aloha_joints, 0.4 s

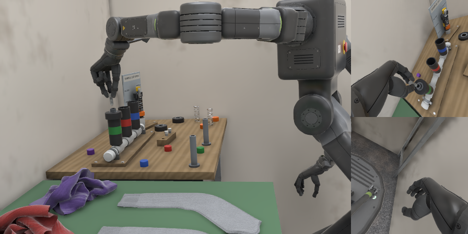R joints -40 14 -6 74 32 7 -17, 59 -280 477, 0 0 -100, 100 0 0, 40, tips 15 20 124, 21 74 126, 4 75 125, -12 75 122, -28 77 109. L joints 99 72 -96 90 90 -54 4, 525 407 1017, 0 1 -100, -96 27 0, 6, tips 15 -37 124, 23 -56 126, 6 -58 125, -10 -42 56, -22 -42 51. Torso joints 312. Base. Camera -281 1353 1180, 51 -84 -20, -86 -51 -6
[1.728, 1.251, -1.683, 1.578, 1.568, -0.937, 0.066, 0.06, 0.015, -0.037, 0.124, 0.023, -0.056, 0.126, 0.006, -0.058, 0.125, -0.010, -0.042, 0.056, -0.022, -0.042, 0.051, -0.706, 0.242, -0.108, 1.285, 0.551, 0.116, -0.290, 0.41, 0.015, 0.020, 0.124, 0.021, 0.074, 0.126, 0.004, 0.075, 0.125, -0.012, 0.075, 0.122, -0.028, 0.077, 0.109, 0.312, 0.000, 0.000, 0.000]

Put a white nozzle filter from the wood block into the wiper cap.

[1.706, 1.258, -1.690, 1.595, 1.551, -0.910, 0.079, 0.00, 0.016, -0.048, 0.120, 0.022, -0.049, 0.123, 0.006, -0.052, 0.122, -0.010, -0.043, 0.056, -0.021, -0.041, 0.052, -0.706, 0.242, -0.108, 1.285, 0.550, 0.116, -0.291, 0.41, 0.015, 0.020, 0.124, 0.021, 0.075, 0.126, 0.004, 0.074, 0.125, -0.012, 0.075, 0.122, -0.028, 0.077, 0.109, 0.312, 0.000, 0.000, 0.000]
